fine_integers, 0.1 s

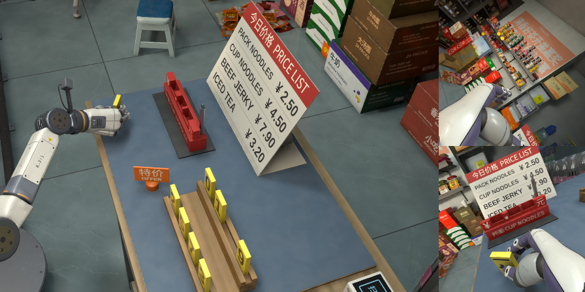R 538 -144 64, 60 59 -53, 70 -71 0, 6, tips 15 35 124, 24 56 125, 7 56 126, -10 40 62, -21 40 56. L 512 87 386, 71 -70 12, -70 -71 -5, 96, tips 15 12 123, 21 -106 124, 4 -106 125, -13 -107 122, -28 -104 102. Camera 113 -1129 1069, 43 52 -74, 80 -59 5
53807,-14437,6437,-22853,-9361,-12647,613,1518,3524,12415,2371,5638,12548,738,5634,12571,-996,4024,6185,-2089,3967,5585,51194,8673,38552,16410,-7224,18849,9600,1505,1196,12310,2112,-10564,12424,394,-10617,12530,-1257,-10691,12154,-2815,-10438,10222

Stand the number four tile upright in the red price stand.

53849,-14452,8114,-22941,-9560,-12484,0,1793,6249,11225,2097,4324,12023,533,4181,11819,-996,4023,5890,-2090,3960,5396,51194,8671,38552,16412,-7221,18851,9600,1505,1196,12310,2112,-10562,12425,394,-10616,12531,-1257,-10692,12153,-2815,-10437,10222
